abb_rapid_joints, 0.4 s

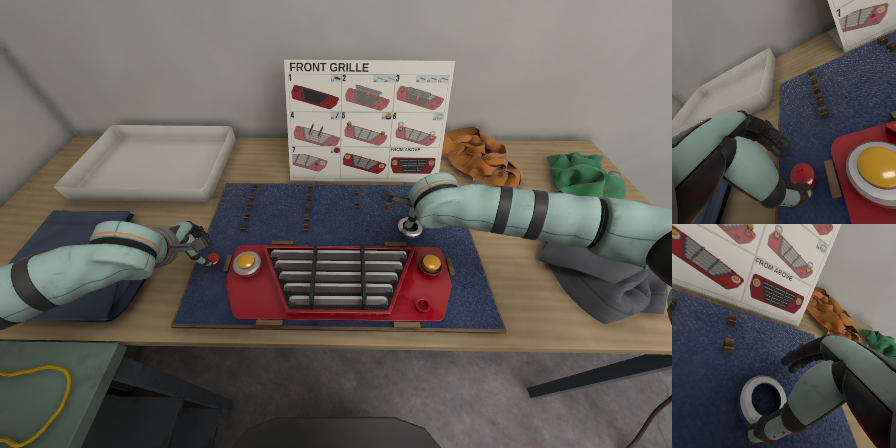R joints 74 54 -75 104 65 -94 141, 573 -180 51, 11 16 -98, 82 -57 0, 73, tips 13 -4 104, 18 82 106, 3 82 105. L joints 35 73 -40 127 57 -81 115, 478 270 59, 9 -24 -97, -93 -38 1, 44, tips 13 -11 104, 17 -67 105, 3 -68 105. Torso joints 205. Base. Head 0 41. Camera 166 1 540, 62 0 -78, 0 -100 0
T_ROB_R: MoveAbsJ [73.5,53.9,-74.8,103.9,65.5,-94.3,141.4], vmax, fine, tool0;
T_ROB_R: g_MoveTo 73.1;
T_ROB_R: Set_thumb [12.9,-3.9,104.3];
T_ROB_R: Set_index [17.9,81.5,105.8];
T_ROB_R: Set_middle [2.9,82.0,105.4];
T_ROB_L: MoveAbsJ [35.5,73.4,-40.4,126.9,56.7,-81.0,115.1], vmax, fine, tool0;
T_ROB_L: g_MoveTo 43.8;
T_ROB_L: Set_thumb [13.0,-11.1,104.1];
T_ROB_L: Set_index [17.4,-67.4,105.2];
T_ROB_L: Set_middle [3.2,-67.7,105.1];
Set_torso [204.8];
Set_base [0.0,0.0,0.0];
Set_head [-0.1,41.4];

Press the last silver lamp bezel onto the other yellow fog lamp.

T_ROB_R: MoveAbsJ [71.2,52.4,-75.5,102.1,61.7,-92.0,141.2], vmax, fine, tool0;
T_ROB_R: g_MoveTo 63.2;
T_ROB_R: Set_thumb [12.9,2.1,104.4];
T_ROB_R: Set_index [17.9,78.5,105.8];
T_ROB_R: Set_middle [3.9,77.0,105.4];
T_ROB_L: g_MoveTo 44.3;
T_ROB_L: Set_thumb [13.2,-10.5,104.1];
T_ROB_L: Set_index [17.4,-67.6,105.2];
T_ROB_L: Set_middle [3.2,-67.8,105.0];
